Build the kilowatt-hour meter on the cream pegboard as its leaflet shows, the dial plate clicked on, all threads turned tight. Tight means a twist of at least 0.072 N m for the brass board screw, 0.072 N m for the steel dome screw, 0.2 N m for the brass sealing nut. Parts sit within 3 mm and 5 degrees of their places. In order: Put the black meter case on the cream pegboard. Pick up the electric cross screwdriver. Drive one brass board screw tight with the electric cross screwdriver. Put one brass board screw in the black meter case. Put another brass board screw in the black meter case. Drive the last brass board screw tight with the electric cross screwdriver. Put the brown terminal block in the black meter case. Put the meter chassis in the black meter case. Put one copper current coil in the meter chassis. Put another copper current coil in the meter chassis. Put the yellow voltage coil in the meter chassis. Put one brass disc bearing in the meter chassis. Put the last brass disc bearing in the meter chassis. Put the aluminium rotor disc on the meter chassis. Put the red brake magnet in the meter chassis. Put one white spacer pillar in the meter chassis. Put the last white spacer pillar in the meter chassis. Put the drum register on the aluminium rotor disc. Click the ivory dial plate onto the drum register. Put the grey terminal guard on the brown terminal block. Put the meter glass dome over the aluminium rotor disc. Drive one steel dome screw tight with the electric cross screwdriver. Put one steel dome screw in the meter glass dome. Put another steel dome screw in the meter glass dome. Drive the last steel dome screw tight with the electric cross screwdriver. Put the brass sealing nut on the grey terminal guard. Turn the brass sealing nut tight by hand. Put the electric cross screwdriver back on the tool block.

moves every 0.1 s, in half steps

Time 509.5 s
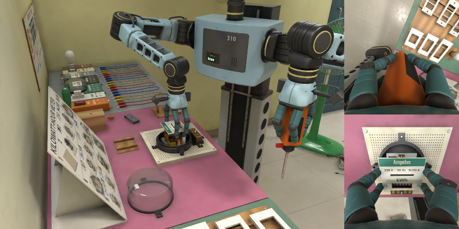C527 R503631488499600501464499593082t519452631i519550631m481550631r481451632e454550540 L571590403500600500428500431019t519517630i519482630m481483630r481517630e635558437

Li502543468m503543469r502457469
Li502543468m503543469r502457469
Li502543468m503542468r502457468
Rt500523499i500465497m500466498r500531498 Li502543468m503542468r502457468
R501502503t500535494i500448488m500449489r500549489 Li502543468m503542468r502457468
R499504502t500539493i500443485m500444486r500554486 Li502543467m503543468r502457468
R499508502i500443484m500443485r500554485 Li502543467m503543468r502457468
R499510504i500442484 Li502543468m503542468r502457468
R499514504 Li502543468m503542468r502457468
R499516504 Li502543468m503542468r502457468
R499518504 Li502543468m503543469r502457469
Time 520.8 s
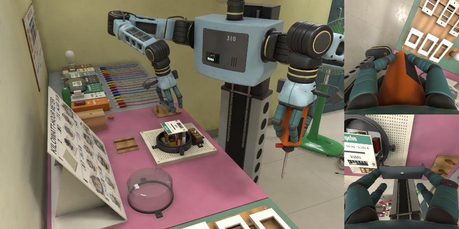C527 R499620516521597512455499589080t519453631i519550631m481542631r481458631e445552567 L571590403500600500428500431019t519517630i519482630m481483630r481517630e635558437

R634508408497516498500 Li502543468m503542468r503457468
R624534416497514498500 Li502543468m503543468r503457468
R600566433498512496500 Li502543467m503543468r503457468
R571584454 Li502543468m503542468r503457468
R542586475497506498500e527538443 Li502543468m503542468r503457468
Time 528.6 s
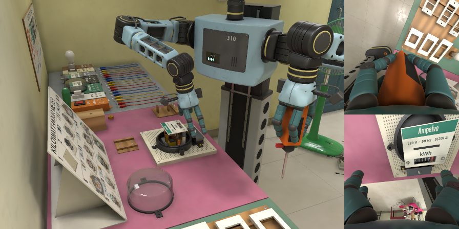C527 R516624476518598504480500598112t519420622i519581621m481581622r481419621e459552532 L571590403500600500428500431019t519517630i519482630m481483630r481517630e635558437

R434484364497542522500t500500501i500499501m500499501r500501501 Li502543468m503542468r503457468
R432492363497544522500i500499501 Li502543468m503542468r503457468
R436506368498542520500 Li502543468m503543468r503457468
R443528385497536518500m500501499 Li502543467m503543468r503457468
R455548408497530515500 Li502543468m503542468r503457468
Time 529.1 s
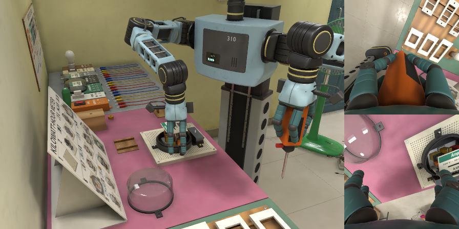C527 R503624450506600501507498600112t519420623i519580622m481580622r481420622e472553519 L571590403500600500428500431019t519517630i519482630m481483630r481517630e635558437

R471558441496520512500 Li502543468m503542468r503457468
R484556467499514509500 Li502543468m503542468r503457468
R492538487498508506500 Li502543468m503543468r503457468
R497520498 Li502543467m503543468r503457468
Li502543468m503542468r503457468
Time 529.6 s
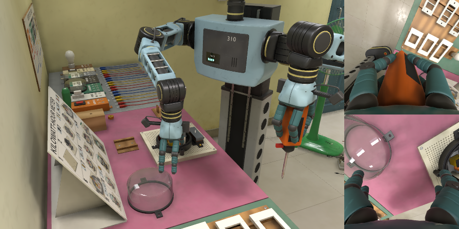C527 R499633441501600501517499598112t519420623i519580622m481580622r481420622e480560514 L571590403500600500428500431019t519517630i519482630m481483630r481517630e635558437

Li502543468m503542468r503457468
Li502543468m503542468r503457468
Li502543468m503543469r503457469
Li502543467m503543468r503457468 B501502499
Li502543468m503542468r503457468 B506509492
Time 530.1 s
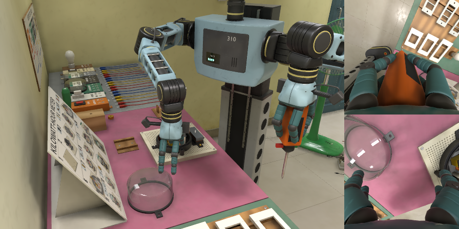C527 R499633441500600500518500598112t519420623i519580622m481580622r481420622e480560514 L571590402500600500428500431019t519517630i519482630m481483630r481517630e635558437

Li502543468m503542468r503457468 B514521480
Li502543468m503542468r503457468 B523533467
Li502543467m503543468r503457468 B529543458
Li502543467m503543468r503457468 B534548453
Li502543468m503542468r503457468 B534549452
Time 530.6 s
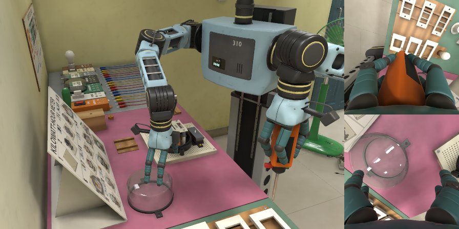C527 R491633428500600500531500595112t519420623i519580622m481580622r481420622e481560504 L556590379500600500419500441019t519517630i519482630m481483630r481517630e626558410

Li502543468m503542468r503457468 B532546455
Li502543468m503542468r503457468 B526539462
Li502543468m503542469r503457468 B519528473
Li502543468m503542469r503457468 B510514486
Li502543468m503543468r503457468
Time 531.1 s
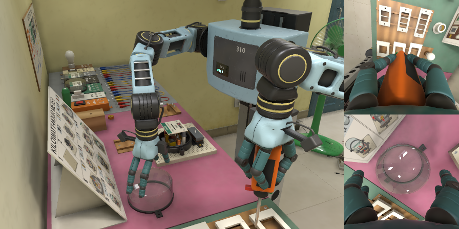C527 R483633418500600501540499592112t519420623i519580622m481580622r481420622e480560495 L544590364500600500414500449019t519517630i519482630m481483630r481517630e614558383

Li502543468m503543468r503457468
Li502543468m503542468r503457468
Li502543468m503542468r503457468
Li502543468m503542468r503457468
Li502543467m503543468r503457468
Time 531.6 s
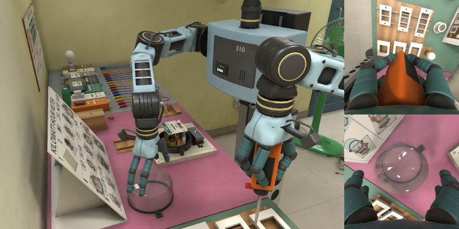C527 R483633419500600500540499592112t519420623i519580622m481580622r481420622e481560494 L544590365500600500414500449019t519517630i519482630m481483630r481517630e614558384

Li502543467m503543468r503457468
Li502543468m503542468r503457468
Li502543468m503542468r503457468
Li502543468m503542468r503457468
Li502543468m503543468r503457468
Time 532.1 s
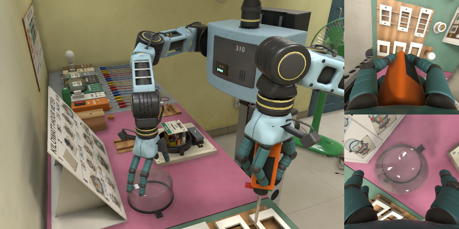C527 R483633419500600500540500592112t519420623i519580622m481580622r481420622e481560494 L544590365500600500414500449019t519517630i519482630m481483630r481517630e614558384

Li502543467m503543468r503457468
Li502543468m503542468r503457468
R499502504 Li502543468m503542468r503457468
R499516504500502500500 Li502543468m503542468r503457468
R497532505500504500500 Li502543467m503543468r503457468
R497542505 Li502543467m503543468r503457468
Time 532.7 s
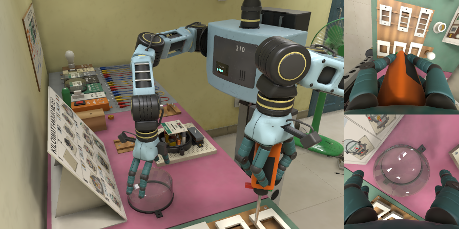C527 R483636419500600501541499591112t519420623i519580622m481580622r481420622e481561494 L544590365500600500414500449019t519517630i519482630m481483630r481517630e614558384

R499542504 Li502543468m503542468r503457468
R501534503 Li502543468m503542468r503457468
R502524504 Li502543468m503542468r503457468
Li502543468m503542469r503457468
Li502543468m503543469r503457468
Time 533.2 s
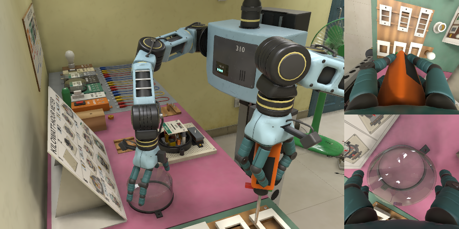C527 R483642419500600500542499591112t519420623i519580622m481580622r481420622e482565493 L544590365500600500414500449019t519517630i519482630m481483630r481517630e614558384

Li502543468m503543468r503457468
Li502543468m503543468r503457468
Li502543468m503542468r503457468
Li502543468m503542468r503457468
Rt500507504i500490506m500492505r500509506 L499490504i502543468m503542468r503457468
R499502504i500488507m500489507r500512507 L498468506i502543467m503543468r503457468
R499504504t500506504i500494504m500489507r500506504 L497448508i502543467m503543468r503457468
Rt500504503i500501500m500500501r500501500 L496434509i502543468m503542468r503457468
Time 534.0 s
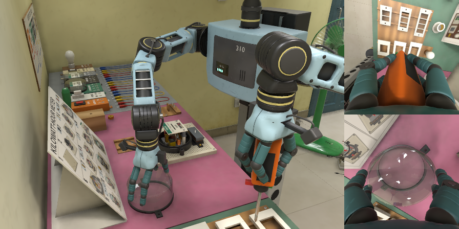C527 R483642419500600500542500591112t519425626i519575626m481574626r481425626e482565493 L544587365500600500414500449019t519517630i519482630m481483630r481517630e614557383

Rt500506502i500489504m500492503r500512505 L493438510i502543468m503542468r503457468
Rt500517506i500471509m500474508r500530509 L494454508i502543468m503542468r503457468
Rt500515505m500474508 Li502543468m503543468r503457468
Li502543468m503542469r503457469
Rt500515505i500472508m500475507r500529508 Li502543468m503542468r503457468
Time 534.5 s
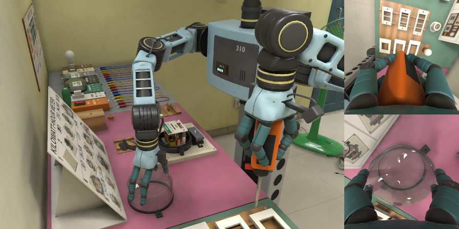C527 R483642419500600500542500591112t519428627i519573627m481573627r481427627e482565493 L543579366500600500414500449019t519517630i519482630m481483630r481517630e611555383

R501500506i500470508m500473508r500531508 Li502543468m503542468r503457468
R501490506t499516505i500469508m500472508r500532508 Li502543468m503543468r503457468
R501472506t499517506i500467508m500470508r500534508 Li502543467m503543468r503457468
R505448511500496500500t499518506i500466508m500469508r500535508 Li502543468m503542468r503457468
R518420527500486500500t499519506i500464508m500467508r500536508 Li502543468m503542468r503457468
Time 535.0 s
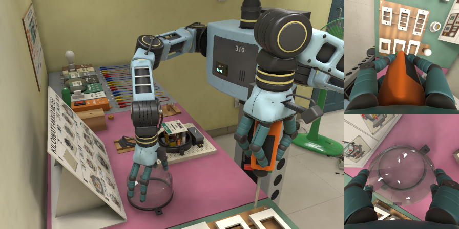C527 R483639420500600500541500591112t519429627i519572627m481573627r481428627e481563494 L542579366500600500414500449019t519517630i519482630m481483630r481517630e611555383

R533404550500474500500t499520506i500462508m500465508r500538508 Li502543468m503542468r503457468
R550398571500462500500t499521506i500461508m500464508r500540508 Li502543468m503542469r503457469
R561400588500454500500t499522506i500459508m500463508r500541508 Li502543468m503542469r503457469
R568404598501448498500i500458508m500461508r500543508 Li502543468m503543468r503457468
R570410602503448499500t499523506i500456507m500459507r500544507 Li502543468m503543468r503457468
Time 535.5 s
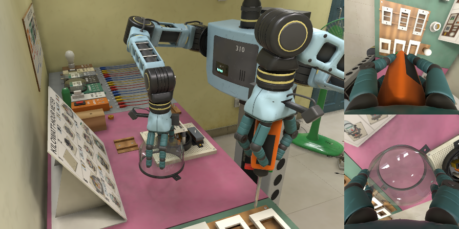C527 R491621432499600499519501598112t519429627i519572627m481572627r481428627e473550505 L543579366500600500414500449019t519517630i519482630m481483630r481517630e611555383

R568422598503452499500t499524506i500454507m500458507r500546507 Li502543468m503542468r503457468
R561442591503460499500t499525506m500456507r500547507 Li502543468m503542468r503457468
R547472572503472499500 Li502543468m503542468r503457468
R535496551502482497500 Li502543467m503542468r503457468
R520506531502490497500 Li502543467m503542468r503457468
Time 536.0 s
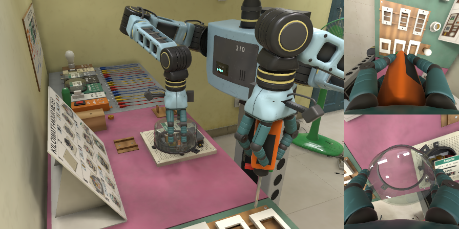C527 R502611448499600500494500600112t519429627i519572627m481572627r481428627e469542515 L543579366500600500414500449019t519517630i519482630m481483630r481517630e611555383

Li502543468m503542468r503457468
Li502543468m503542468r503457468
Li502543468m503542469r503457468
Li502543468m503542469r503457468
Rt499525507m500458507 Li502543468m503543468r503457468
Li502543468m503543468r503457468 B500500498
Li502543468m503542468r503457468 B498501490
